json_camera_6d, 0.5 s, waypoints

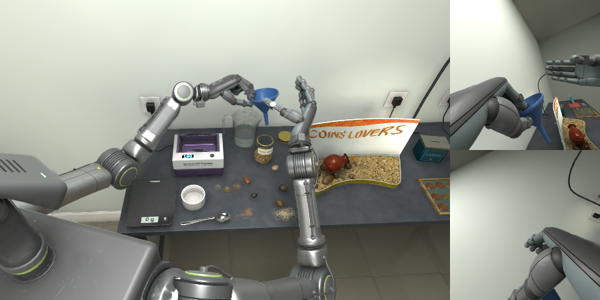R 185 -182 979, -58 -74 35, 82 -54 21, 112, tips 18 -9 148, 25 121 149, 5 121 149, -15 121 144, -34 120 124. L 94 -177 1130, 78 46 43, -57 80 18, 0, tips 18 -45 148, 28 -60 150, 8 -62 148, -12 -51 67, -26 -50 61. Camera 998, 1 -70 -71
{"right": {"position": [0.185, -0.182, 0.979], "rotation": [-0.032, -0.408, -0.912, 0.817, -0.537, 0.211], "gripper": 0.112, "thumb": [0.018, -0.009, 0.148], "index": [0.025, 0.121, 0.149], "middle": [0.005, 0.121, 0.149], "ring": [-0.015, 0.121, 0.144], "little": [-0.034, 0.120, 0.124]}, "left": {"position": [0.094, -0.177, 1.130], "rotation": [0.262, 0.379, -0.888, -0.568, 0.804, 0.176], "gripper": 0.000, "thumb": [0.018, -0.045, 0.148], "index": [0.028, -0.060, 0.150], "middle": [0.008, -0.062, 0.148], "ring": [-0.012, -0.051, 0.067], "little": [-0.026, -0.050, 0.061]}}

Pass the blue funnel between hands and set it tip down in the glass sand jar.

{"right": {"position": [0.185, -0.182, 0.979], "rotation": [-0.033, -0.408, -0.912, 0.817, -0.537, 0.211], "gripper": 0.113, "thumb": [0.018, -0.010, 0.148], "index": [0.025, 0.121, 0.149], "middle": [0.005, 0.121, 0.149], "ring": [-0.015, 0.121, 0.145], "little": [-0.034, 0.120, 0.124]}, "left": {"position": [0.124, -0.130, 1.174], "rotation": [0.283, 0.677, -0.679, -0.726, 0.614, 0.309], "gripper": 0.000, "thumb": [0.020, -0.060, 0.142], "index": [0.026, -0.052, 0.147], "middle": [0.006, -0.056, 0.146], "ring": [-0.012, -0.051, 0.067], "little": [-0.025, -0.049, 0.061]}}
